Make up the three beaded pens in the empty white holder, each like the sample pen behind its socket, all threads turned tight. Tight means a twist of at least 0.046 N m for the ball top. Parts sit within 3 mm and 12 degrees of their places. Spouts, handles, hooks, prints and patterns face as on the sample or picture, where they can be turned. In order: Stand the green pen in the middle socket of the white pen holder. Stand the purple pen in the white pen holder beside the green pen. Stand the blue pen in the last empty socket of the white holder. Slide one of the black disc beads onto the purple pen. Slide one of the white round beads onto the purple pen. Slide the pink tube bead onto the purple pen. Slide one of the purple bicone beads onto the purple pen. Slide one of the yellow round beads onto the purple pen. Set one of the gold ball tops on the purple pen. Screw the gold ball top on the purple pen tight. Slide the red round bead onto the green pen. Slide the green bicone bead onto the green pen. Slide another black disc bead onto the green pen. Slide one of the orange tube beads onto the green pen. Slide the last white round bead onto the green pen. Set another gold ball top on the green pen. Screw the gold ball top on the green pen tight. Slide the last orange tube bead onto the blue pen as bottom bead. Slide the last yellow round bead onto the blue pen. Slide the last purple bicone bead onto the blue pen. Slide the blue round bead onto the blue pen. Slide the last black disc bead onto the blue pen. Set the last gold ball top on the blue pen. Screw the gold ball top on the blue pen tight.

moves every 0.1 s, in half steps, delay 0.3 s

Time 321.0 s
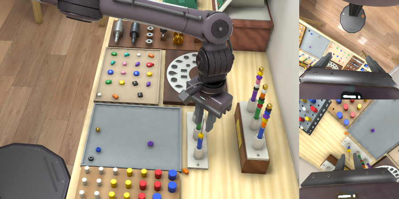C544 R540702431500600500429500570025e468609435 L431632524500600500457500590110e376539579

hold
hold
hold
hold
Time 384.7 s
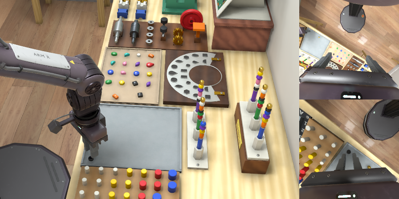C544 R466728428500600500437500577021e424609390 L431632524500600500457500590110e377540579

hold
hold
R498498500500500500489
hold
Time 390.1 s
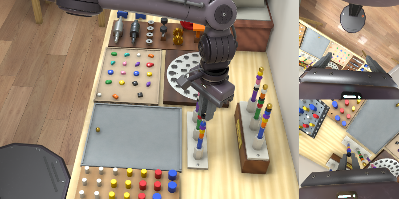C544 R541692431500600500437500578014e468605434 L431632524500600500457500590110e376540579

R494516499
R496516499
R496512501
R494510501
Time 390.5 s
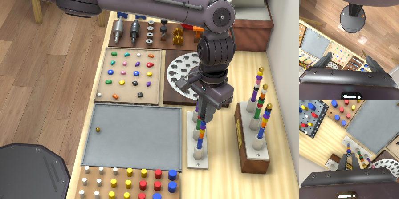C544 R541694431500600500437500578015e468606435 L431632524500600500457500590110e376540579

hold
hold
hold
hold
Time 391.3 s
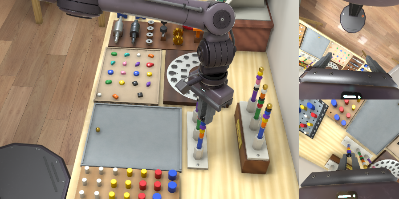C544 R541694431500600500437500578014e468607435 L431632524500600500457500590110e377540579

R493462504
R495464503
R499474506
R502488508
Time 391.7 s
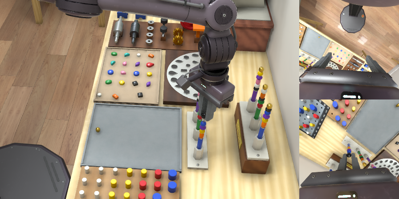C544 R541689431500600500437500578014e467603433 L431632524500600500457500590110e376540579

hold
hold
hold
hold
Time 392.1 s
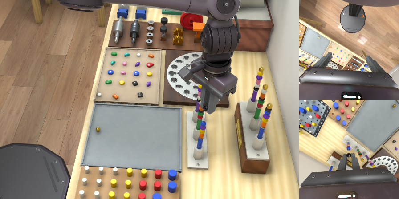C544 R542686432500600500437500578014e468603436 L431632524500600500457500590110e376540579

R492496500496496499500
R492498500492490500500
R492500500485482499500
R491502498480476501500
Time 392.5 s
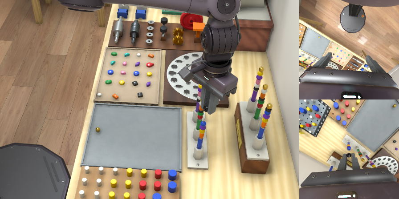C544 R542685432500600499436501577014e468602435 L431632524500600500457500590110e376539579

R491502496478474501500
R489500496475474500500
R491500496475474500500
R493500496477472499500
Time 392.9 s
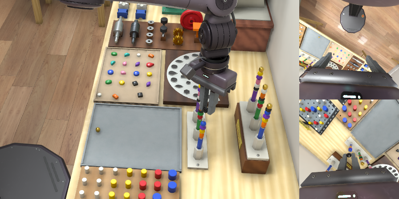C544 R541686431501599483422512562014e468601436 L431632524500600500457500590110e376540579

R493500497477472499500
R493500497477474499500e503488512
R493500497478474501500
R493498497476472502500
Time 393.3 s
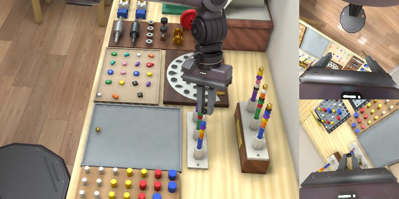C544 R540687430506595468413521544014e467599435 L431632524500600500457500590110e376540579

R496498499477472499500
R496498499477472499500e502508501
R495500497477474499500
R495500497477474499500
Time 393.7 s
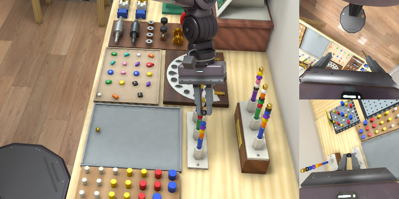C544 R540687430516586452405527517014e467596436 L431632524500600500457500590110e376539579

R496498499476472502500e501506504
R496498501476472502500
R496498499477474499500e502512500
R498498500477474499500
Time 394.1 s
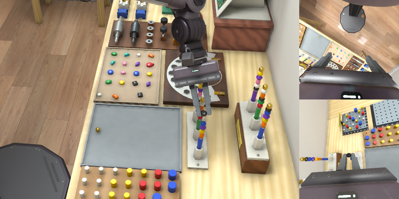C544 R540687429525578443404527495014e467597435 L431632524500600500457500590110e376539579

R498498499477472499500e501512496
R498496500477472499500
R496498499478474501500e499512494
R497498503477474499500e500520492
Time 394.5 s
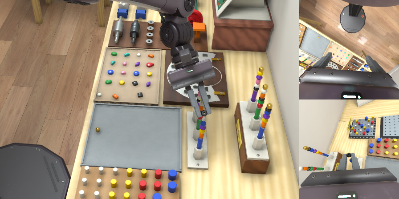C544 R540688429540566436409523467014e467599433 L431632524500600500457500590110e376539579

R497498503477472499500e499520486
R497498503475472500500e495518487
R497498503475472500500e495516487
R497498503478474501500e490514484
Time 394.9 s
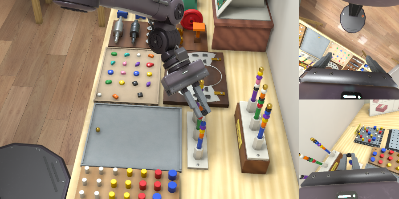C544 R540688429552556435416516448014e466601430 L431632524500600500457500590110e376539579

R497498503478474501500e491516478
R497498503479474499500
R497498503484480500500e494504485
R499496502490488500500
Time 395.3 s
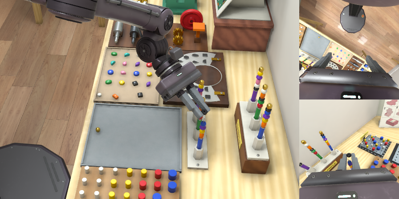C544 R540688430565545438429504429014e464605426 L431632524500600500457500590110e376539579

R499498502496494499500e495508489
hold
R496498501e497508495
Re494510493
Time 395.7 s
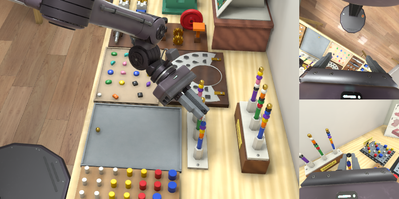C544 R540688430571539442437498422014e462606422 L431632524500600500457500590110e376539579

hold
hold
hold
hold
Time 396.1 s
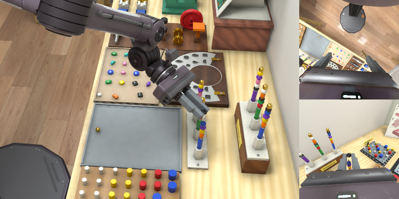C544 R540688430571539442437498422014e461607421 L431632524500600500457500590110e376539579

hold
R498498500
R500498502
R500496502
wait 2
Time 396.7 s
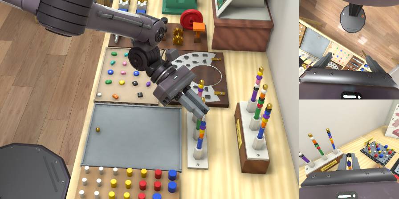C544 R540688430571539442437498422014e461607421 L431632524500600500457500590110e376539579

R499508504
R499516504
R499518504e505516505
R499514502e500518498
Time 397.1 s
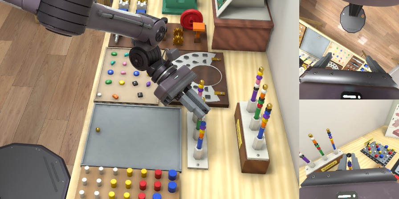C544 R541689430571539442437498422014e462607422 L431632524500600500457500590110e376539579

R496508499e500508502
R496502499e503500505
Re502502501
hold
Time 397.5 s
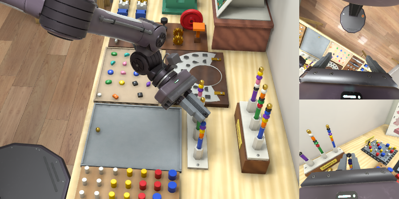C544 R541693430571539442437498422014e462610422 L431632524500600500457500590110e376539579

hold
hold
R499498502
R499500502
R497502503
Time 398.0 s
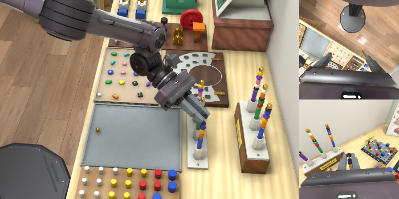C544 R541693430571539442437498422014e462610422 L431632524500600500457500590110e376539579

R496502501
R496502501
R496502501
R496502501
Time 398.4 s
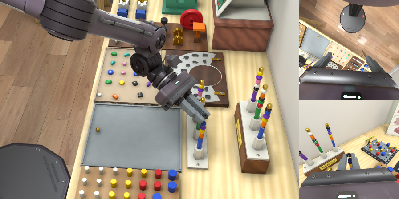C544 R541693431571539442437498422014e462611422 L431632524500600500457500590110e376539579

R496504501
hold
hold
hold
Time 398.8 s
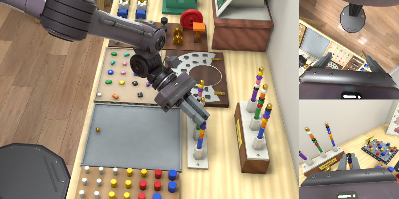C544 R541695430571539442437498422014e462611423 L431632524500600500457500590110e376539579

hold
R494500499
R493500497
R493500497
R493502497
R496506499
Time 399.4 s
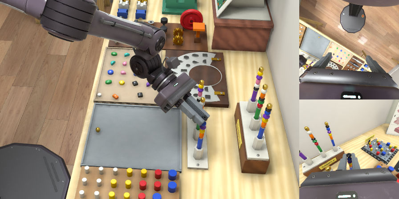C544 R541695430571539442437499422014e462611422 L431632524500600500457500590110e376539579

R496506499
R498498500500500500500
hold
R498498499500500502500
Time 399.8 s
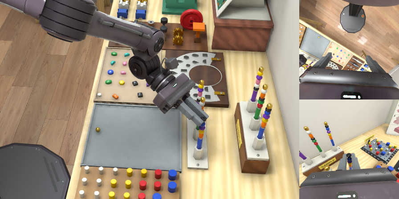C544 R540695430572538442437499422014e462612422 L431632524500600500457500590110e377539579

hold
hold
hold
hold
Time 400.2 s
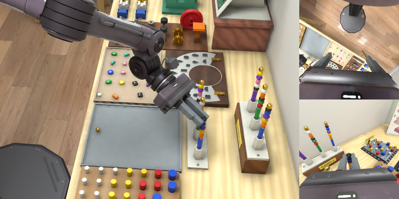C544 R540695430572539442438498422014e462611422 L431632524500600500457500590110e377540579

R496498501500500500511
hold
hold
hold
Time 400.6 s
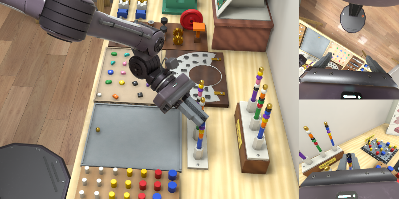C544 R540695430571539442438498422014e462611422 L431632524500600500457500590110e376539579

hold
hold
R496496501
R486490509
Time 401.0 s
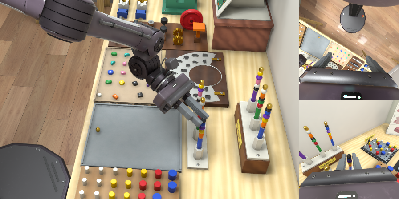C544 R540695430571539442438498422025e462611422 L431632524500600500457500590110e376539579

R472484521
R464486523504506499500
R462492521508512498500
R460500524510512500500e521500538
